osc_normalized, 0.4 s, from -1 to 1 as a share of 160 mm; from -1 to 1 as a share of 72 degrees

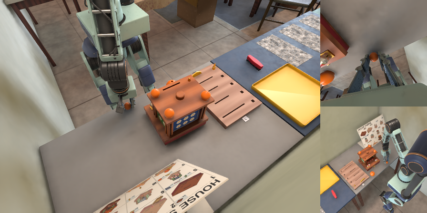R 335 -107 13, -25 6 -97, -26 -97 0, 30. Base. Camera 804 -210 629, -50 29 -81, 54 84 -4

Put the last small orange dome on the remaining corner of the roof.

[0.023, 0.041, 0.461, 0.000, 0.000, 0.000, 1.00, 0.000, 0.000, 0.000]
